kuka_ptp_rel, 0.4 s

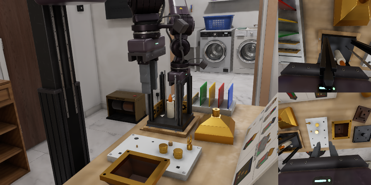R joints 88 48 -112 91 -67 -2 -46, 491 -265 207, 0 0 -100, 0 -100 0, 28. L joints 73 12 -123 71 -51 -5 -28, 452 73 53, 0 1 -100, -1 -100 -1, 3. Torso joints 945. Base. Camera 758 -798 376, -47 83 -29, 88 47 -6

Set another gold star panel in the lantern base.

R: PTP_REL {A1 0.03, A2 0.09, A3 0.01, A4 0.18, A5 -0.01, A6 -0.07, A7 0.07}
L: PTP_REL {A1 0.05, A2 0.06, A3 -0.03, A4 0.18, A5 0.02, A6 -0.08, A7 0.08}
L: GRIP(17.8)
